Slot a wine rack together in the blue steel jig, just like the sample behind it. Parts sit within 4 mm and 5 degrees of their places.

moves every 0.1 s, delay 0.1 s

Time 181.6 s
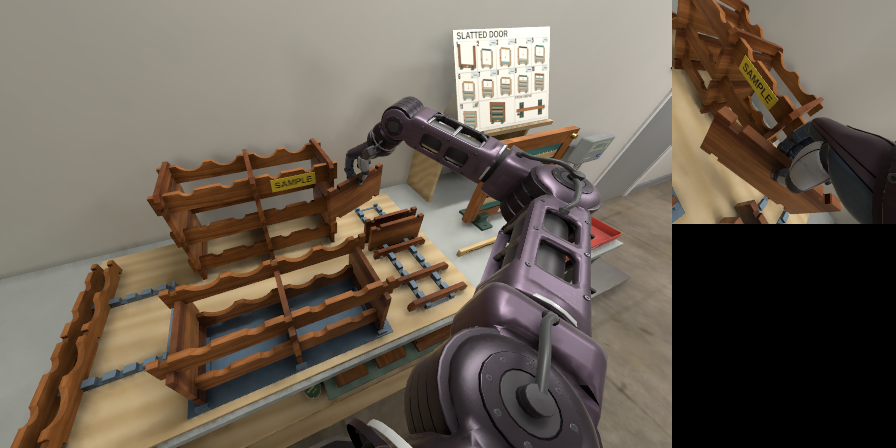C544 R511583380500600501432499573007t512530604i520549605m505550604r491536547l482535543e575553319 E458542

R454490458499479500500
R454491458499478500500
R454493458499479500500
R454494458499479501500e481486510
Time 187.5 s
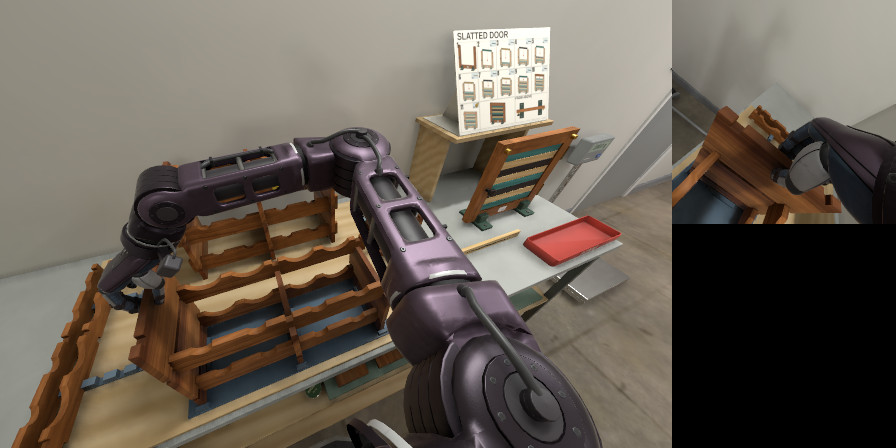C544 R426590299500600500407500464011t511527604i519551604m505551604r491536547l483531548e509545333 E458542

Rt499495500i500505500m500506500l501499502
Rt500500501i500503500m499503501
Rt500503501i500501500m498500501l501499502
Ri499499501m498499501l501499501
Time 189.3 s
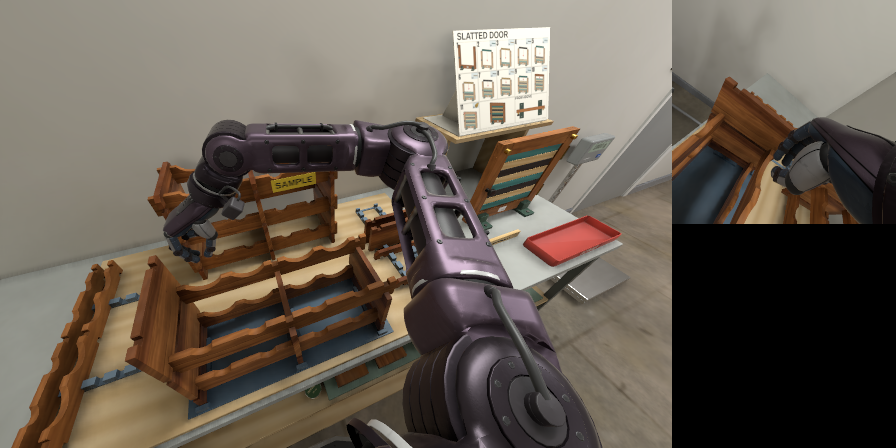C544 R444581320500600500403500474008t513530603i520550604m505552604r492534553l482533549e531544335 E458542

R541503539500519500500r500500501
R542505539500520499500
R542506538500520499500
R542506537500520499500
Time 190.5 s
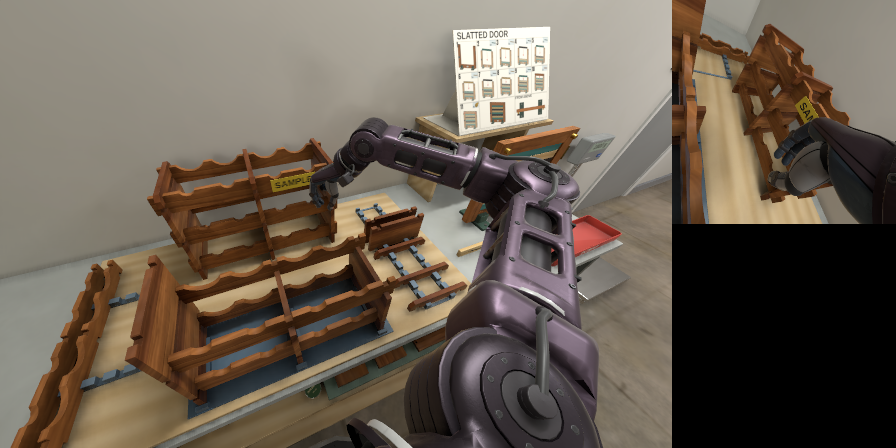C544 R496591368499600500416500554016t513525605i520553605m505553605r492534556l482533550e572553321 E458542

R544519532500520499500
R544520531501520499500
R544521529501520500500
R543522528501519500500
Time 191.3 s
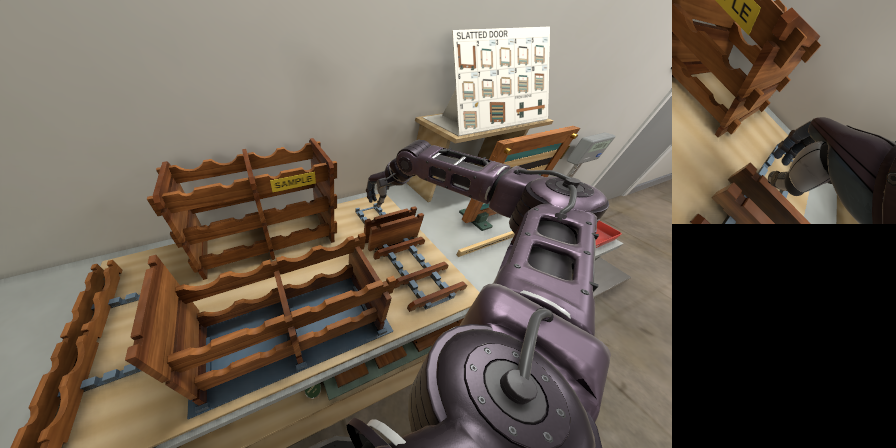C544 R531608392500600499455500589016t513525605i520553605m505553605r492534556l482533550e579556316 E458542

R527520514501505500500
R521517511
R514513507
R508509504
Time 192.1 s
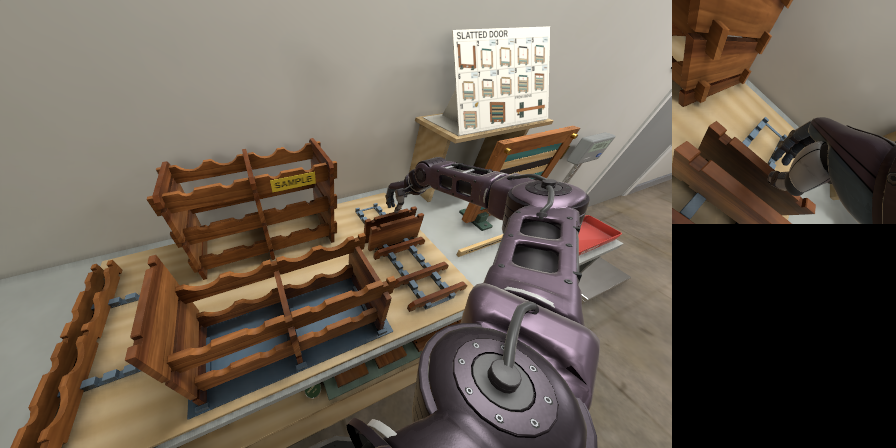C544 R546619400500600500462500592016t513525605i520553605m505553605r492534556l482533550e577558318 E458542

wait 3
R498498500
hold
R498499499
hold
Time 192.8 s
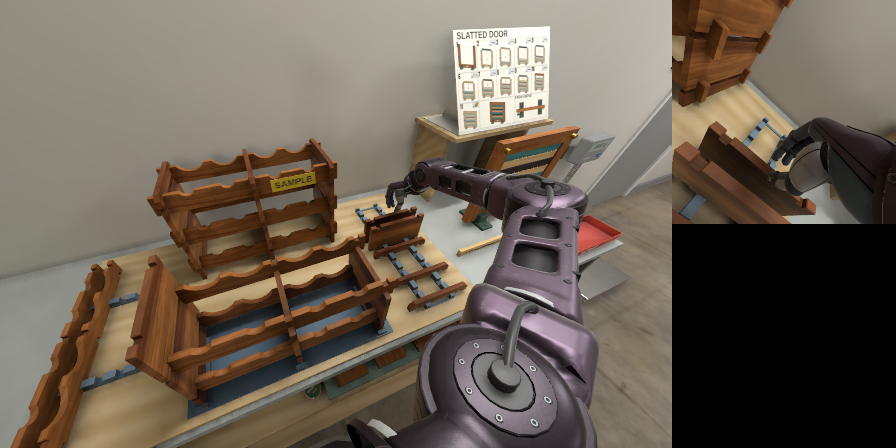C544 R546619401500600500462500592016t513525605i520553605m505553605r492534556l482533550e576558318 E458542

hold
hold
R499506499500501500500
R498513499
R498516499
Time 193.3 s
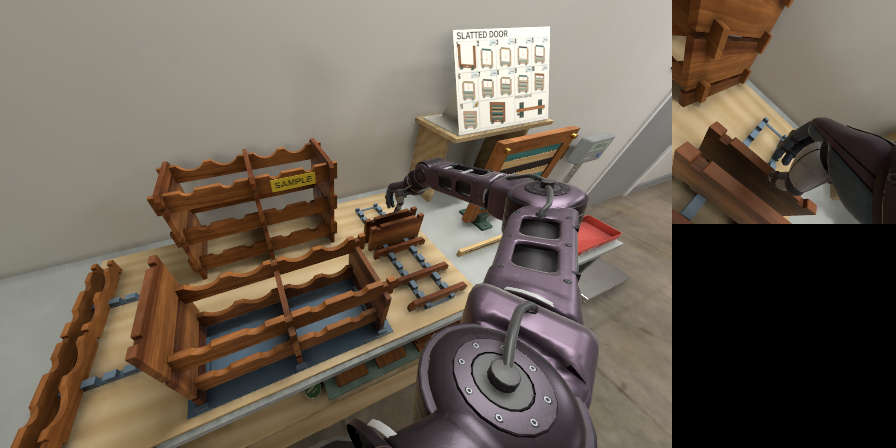C544 R546620400500600500462500593016t513525605i520553605m505553605r492534556l482533550e576558318 E458542

R499515499
R499514498
R499512498
R499507499
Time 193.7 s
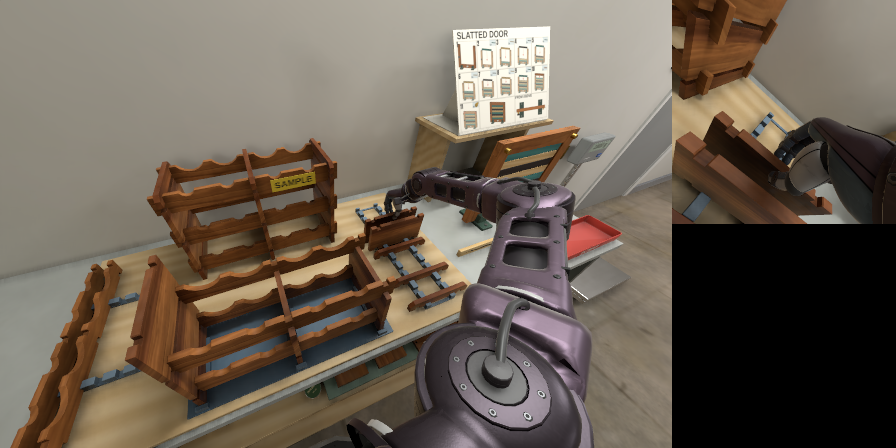C544 R545627400500600500463500593016t513525605i520553605m505553605r492534556l482533550e575560319 E458542

R499502499
hold
hold
hold
Rt500506500i500495500m500495500
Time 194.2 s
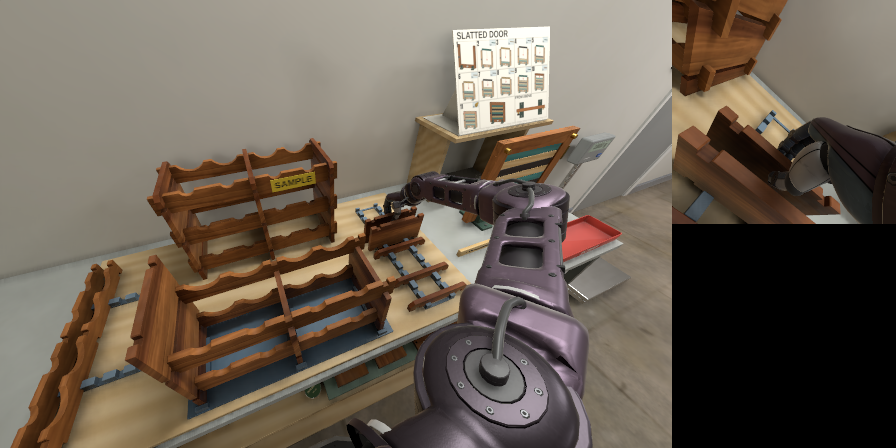C544 R545629400500600500463500593016t513525605i520553605m505553605r492534556l482533550e574560320 E458542

hold
Rt500506500i500494500m500494500
Rt500503499i500498499m500499499
Rt501512496i499495498m500495497r500500499l501500499
Rt502521491i498491496m500492495r500500497l501500498
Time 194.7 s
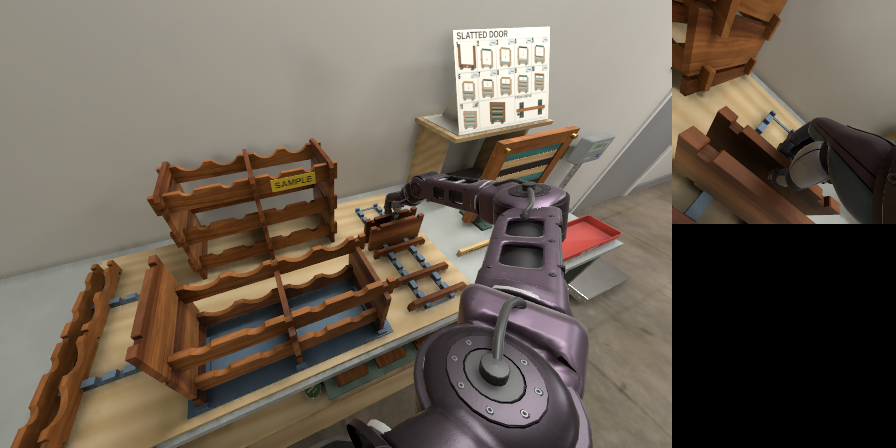C544 R545629400500600500463500593009t513528605i520549606m505550606r492534556l482533550e574560320 E458542

R499499499t503525489i498488495m499489494
Rl501500498
Rt502523490r500500498l500500498
Rm500489495r500500498
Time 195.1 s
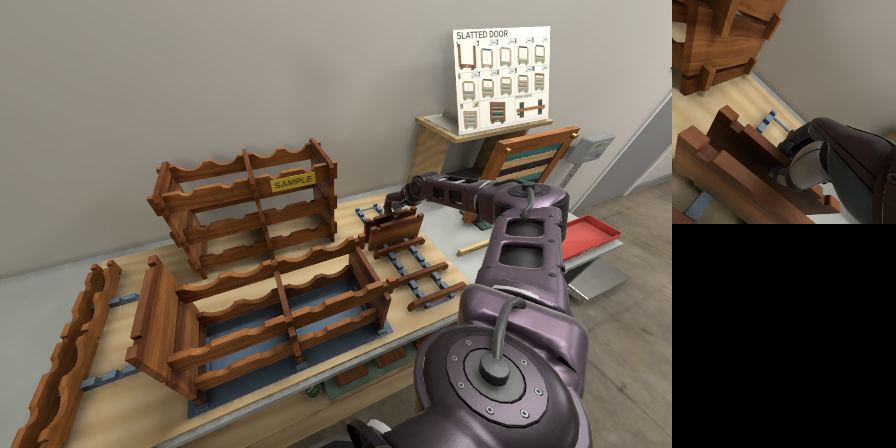C544 R545629400500600500463500593007t513530604i521549605m504549605r492534553l483533548e574560320 E458542

Rr500500498l500500498
hold
Rr500500498l500501498
R499497499
R499490499
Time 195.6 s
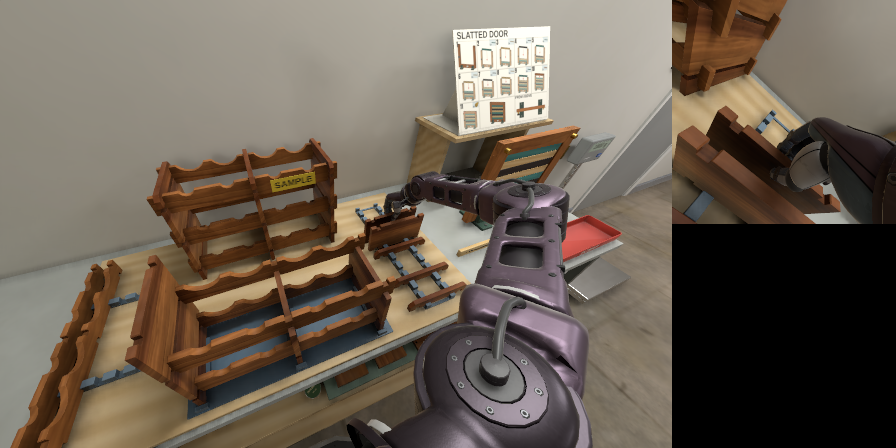C544 R545629400500600500463500593007t513530604i521549605m504549605r492534550l482533545e574560320 E458542

R499481499t503523490r500501498l500501498
R499468498
R498458497
R497449496500499500500
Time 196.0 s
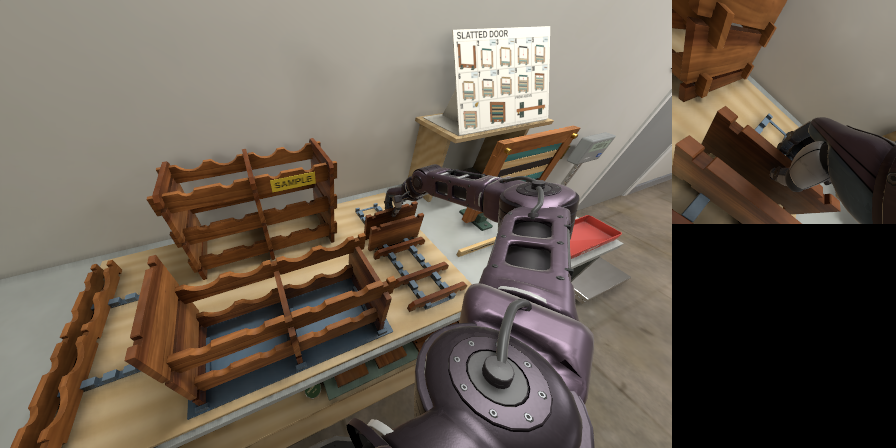C544 R545622400500600500463500593007t513530604i521549605m504549605r492534548l482535543e576559318 E458542

R493446493499498500500i497488495r500501499
R487446487499494500500
R480450481500489500500
R476458476500485500500
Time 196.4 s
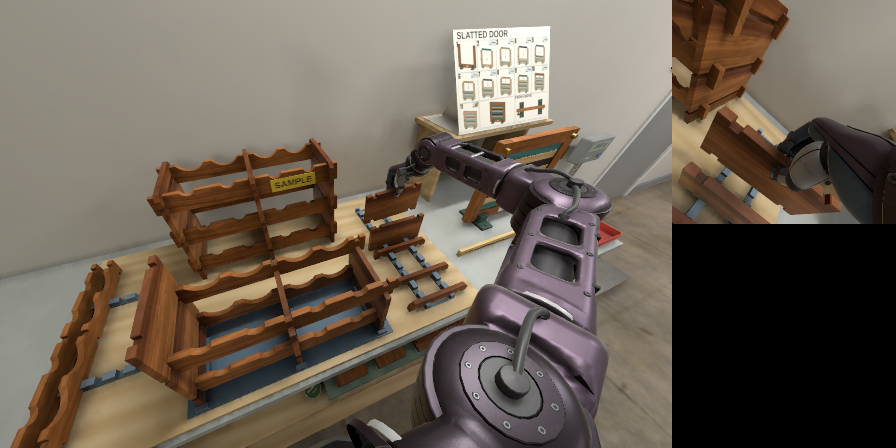C544 R543601398500600500459500591007t513530604i521549605m504549605r492535547l482535543e580555315 E458542

R474465473500482500500
R474470472500480500500
R473475472499479500500
R472479471499480500500
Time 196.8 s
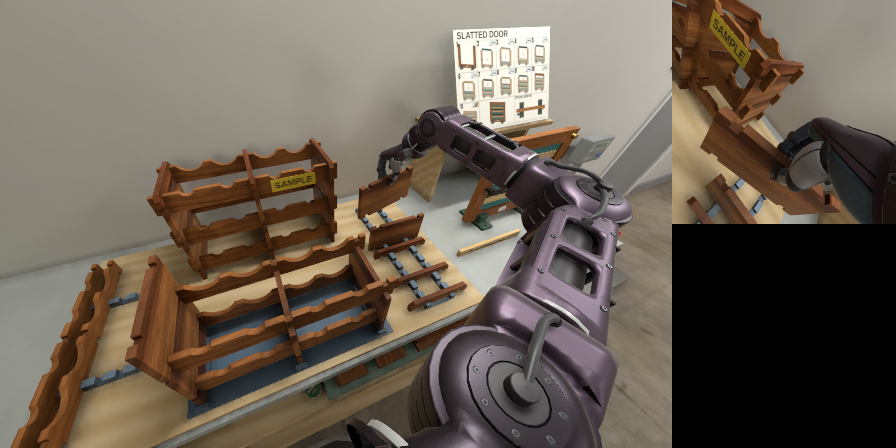C544 R533586388500600501439499579007t513530604i520549605m504549605r492535547l482535543e582554313 E458542

R471481470499480500500
R471484469500480500500
R470486468500480501500
R469488467499480501500
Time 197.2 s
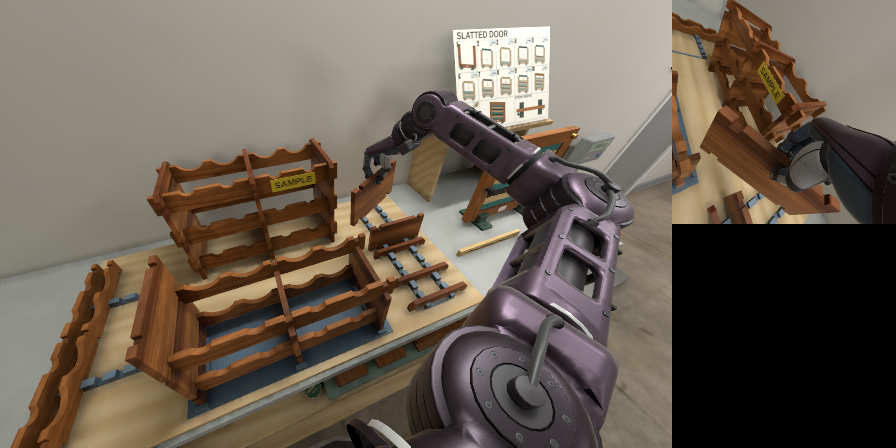C544 R523579376501600501420500560007t513530604i520549605m504549605r492535547l482535543e582553313 E458542

R469490468499479500500
R470492468499479500500
R469493467499480500500
R469495466500480500500
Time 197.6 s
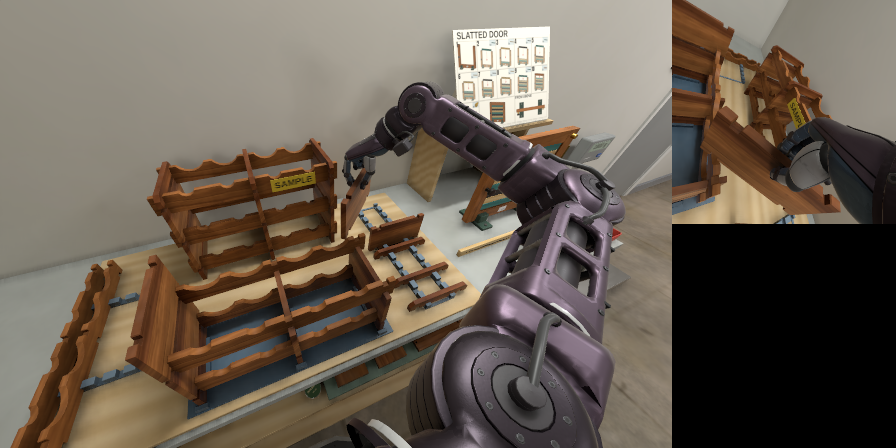C544 R511575363500600500406500535007t513530604i520549605m504549605r492535547l482535543e580553315 E458542

R470497466500480500500
R470498466499480501500
R470499467499481501500e488496509
R470500467500480500500e486495510
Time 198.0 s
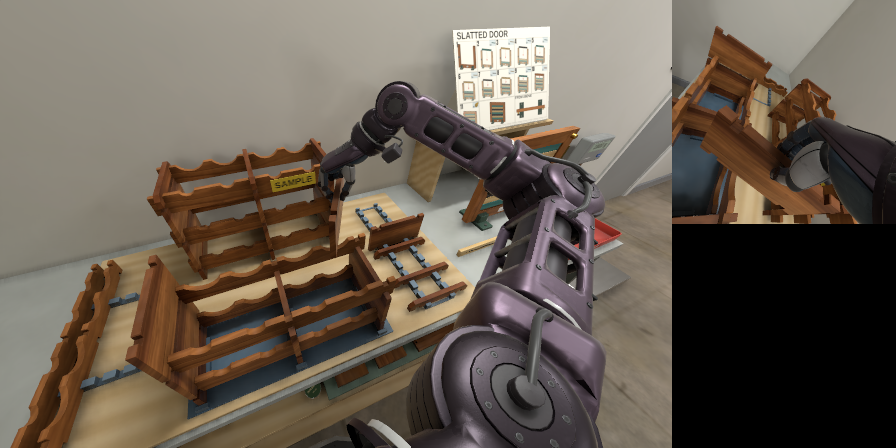C544 R499573350500600500400500507007t513530604i520549605m504549605r492535547l482535543e576552319 E458542

R470501466500480500500e484495510
R469503465500481500500
R469504465500482500500
R470506466499485500500
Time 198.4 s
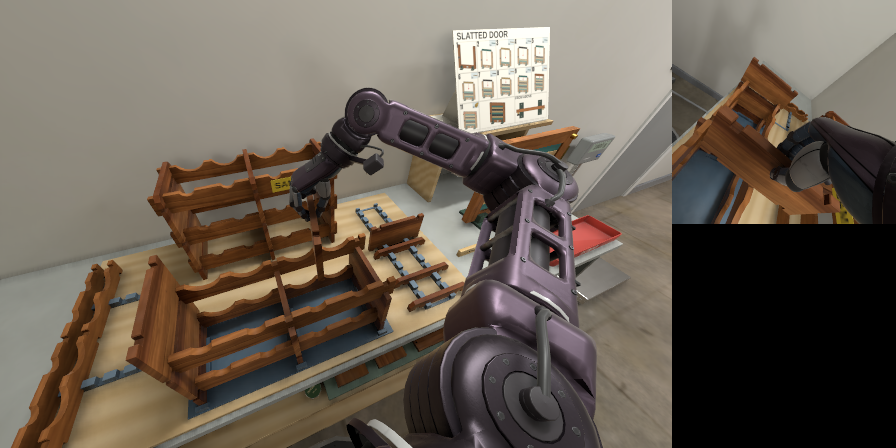C544 R487574336500600501402500480007t513530604i520549605m504549605r492535547l482535543e569550323 E458542

R472507467499489500500
R476507472500493501500
R481506477500496501500
R487505484
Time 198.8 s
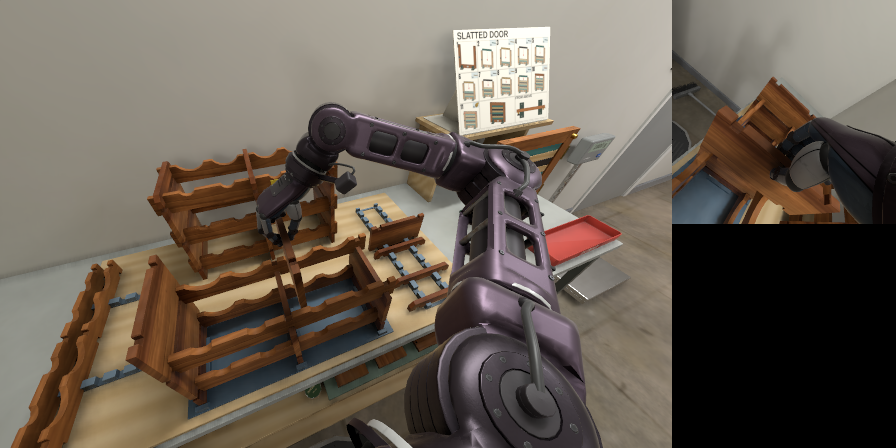C544 R477577323500600500407500464007t513530604i520549605m504549605r492535547l482535543e561550328 E458542

R491504489
R495503494
hold
R499500499
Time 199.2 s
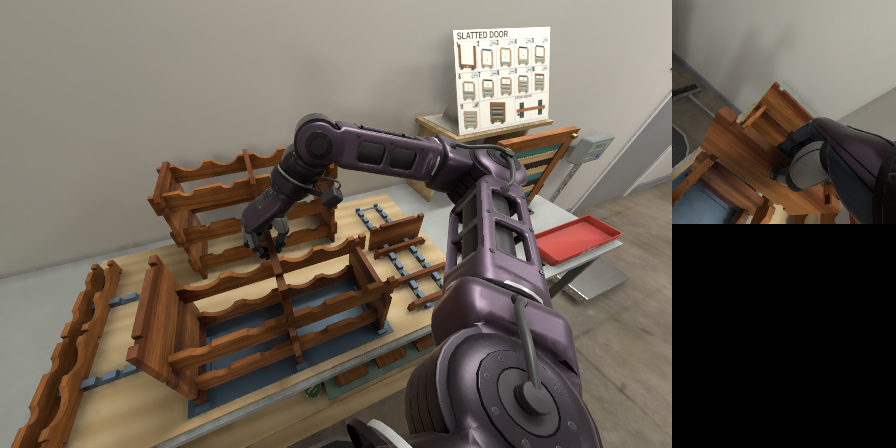C544 R472579319500600500407500462007t513530604i520549605m504549605r492535547l482535543e557551330 E458542

hold
hold
hold
Rt504523490i497487495r499501500l501499503
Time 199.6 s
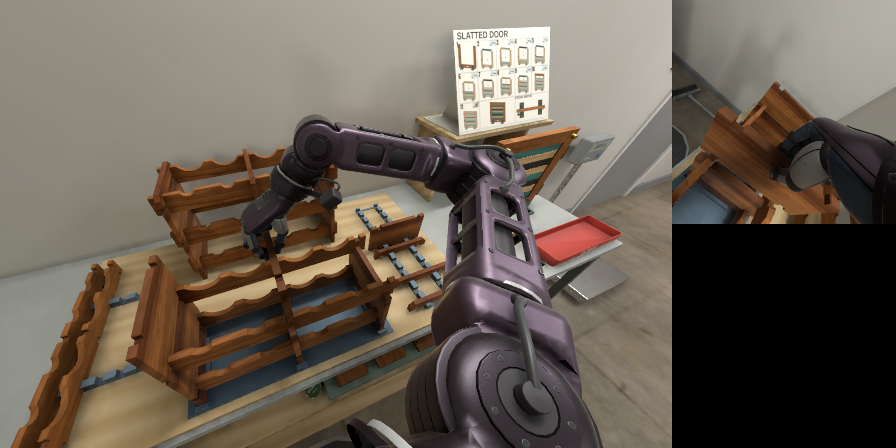C544 R472579319499600500407499462007t513530604i520549605m504549605r492535547l482535543e557551330 E458542

hold
Rt504523489
Rm500490495l501499502
hold
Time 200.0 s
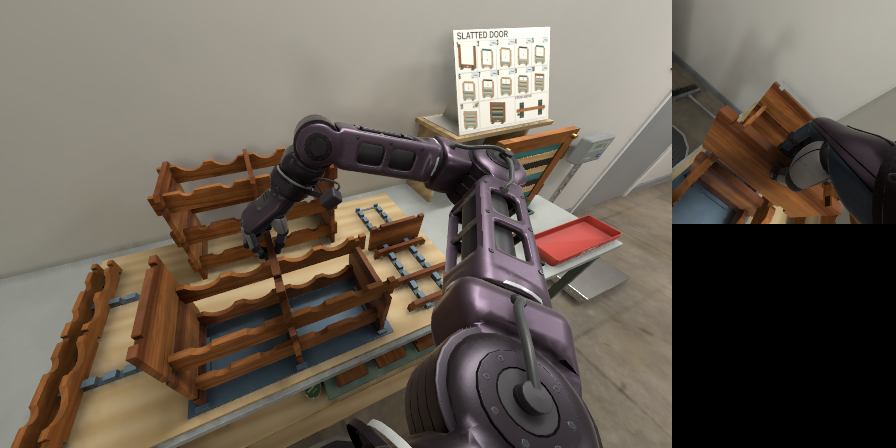C544 R472579319499600500407499462006t513530604i520549605m504549605r491536547l482534545e557551330 E458542

Rt503523490l501499502
hold
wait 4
R500500498
hold
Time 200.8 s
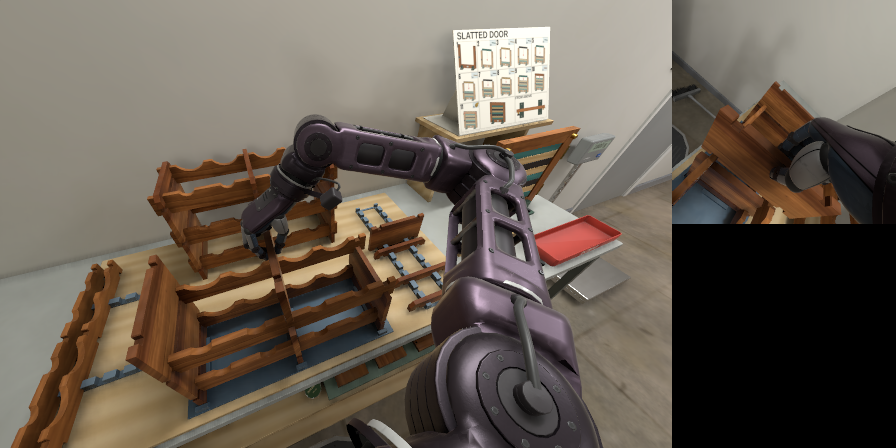C544 R472579319499600500407499462007t513530604i520549605m505549605r491536547l483533547e557551330 E458542

hold
hold
R500503499499499500500
R500508498499498501500
R500510498
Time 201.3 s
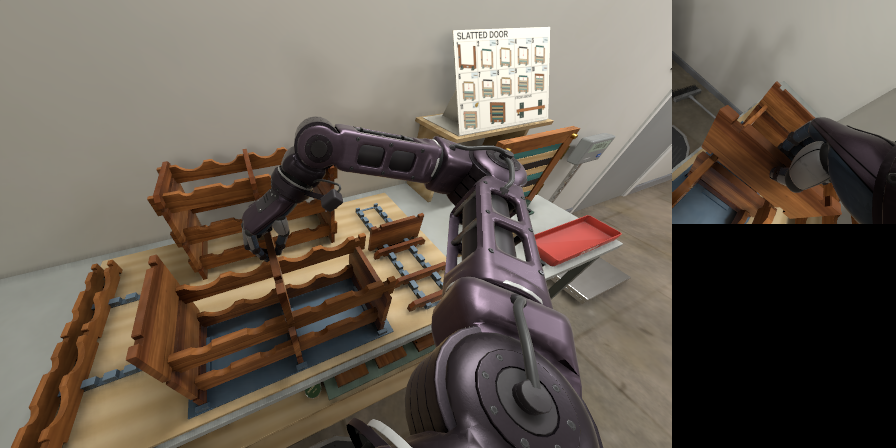C544 R473581319499600499408499462007t513530604i520549605m505549605r491536547l483533547e558551330 E458542

R499510498499499501500
R499509499
R500509499
R500508499
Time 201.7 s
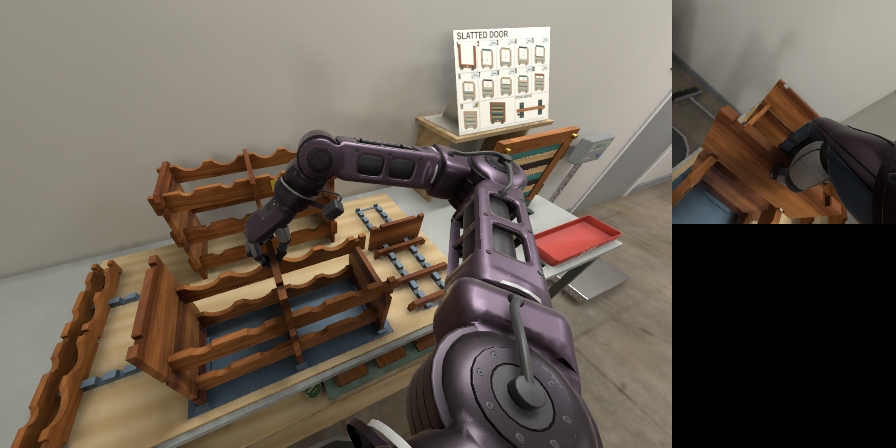C544 R472585318498600498408497460007t513530604i520549605m505549605r491536547l483533547e558553329 E458542

R499508498
R499508499
R500508499
R500505499
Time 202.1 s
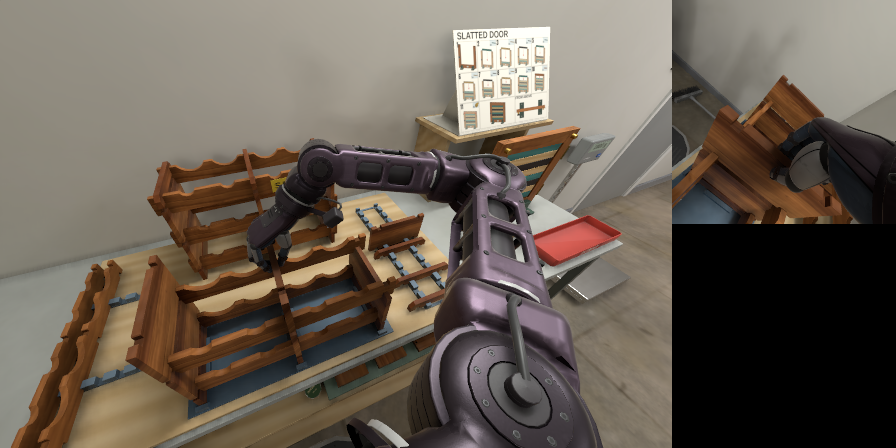C544 R472589318498600498408497460007t513530604i520549605m505549605r491536547l483533547e559554329 E458542

hold
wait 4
Rt498491499i500505500m501505499l500498501
hold
Rt499491499l501498501
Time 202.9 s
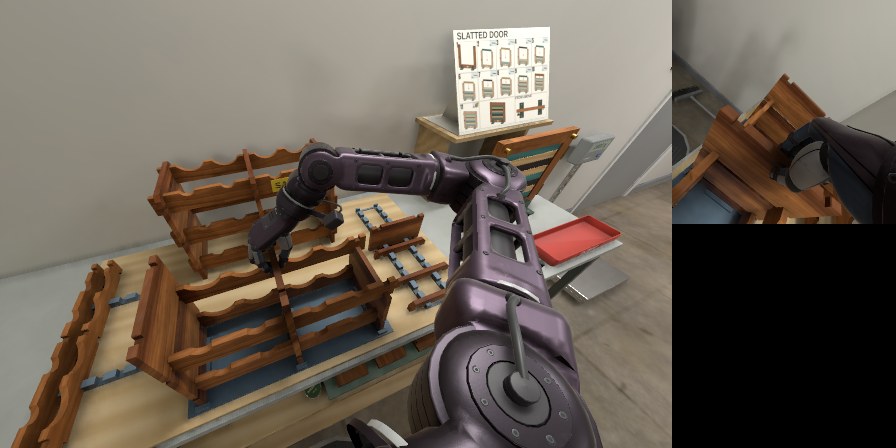C544 R472589319498600498408497460008t513529604i520550605m505550605r491536547l483532548e559554329 E458542

R499500499t499494500i500505500m500506501l501499501
Rt499500501i499502500m499503501l501499502
Rt499502501m498501501l501499502
Rt500503501i499500500
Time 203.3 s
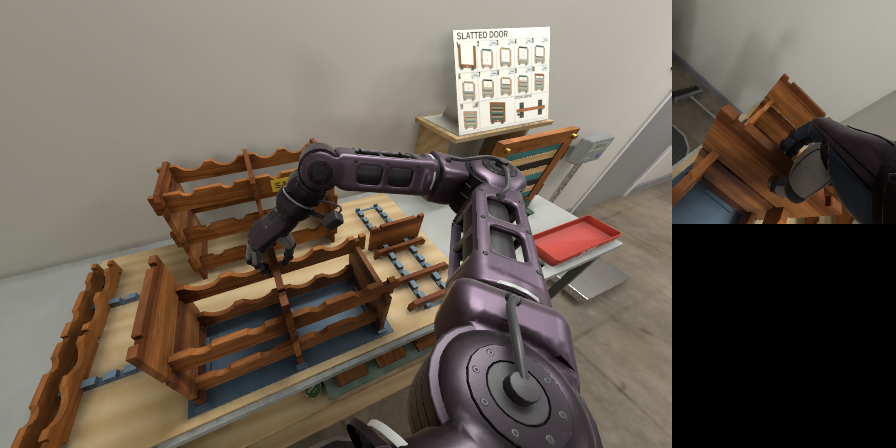C544 R472589319498600498408497460023t511520604i520556605m506556605r491536547l483530549e559555329 E458542

Ri499500500
hold
hold
R500493499t502503500i502499500m501499500r501498508l499504499
R501485500t502509498i501496499m501496499r501498507
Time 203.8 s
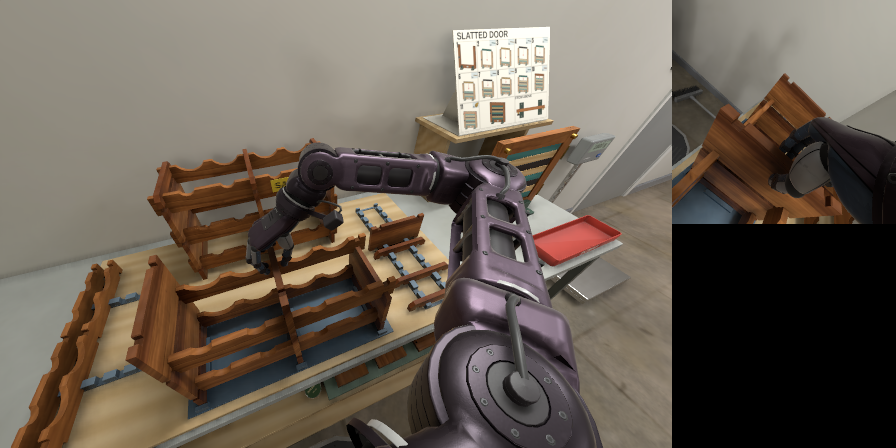C544 R472589319498600498408497460020t511523605i518556605m504556605r491536547l483529551e559555329 E458542

R508480508500501500500t501504499i501499499m501499499r500498507
R517480518500503500500t501509498i500496499m500496499r500500501l500501499
R527484530500507500500t500496501i501500501m500500501r500500501l500500501
R534489536500511499500r500500501l500500501
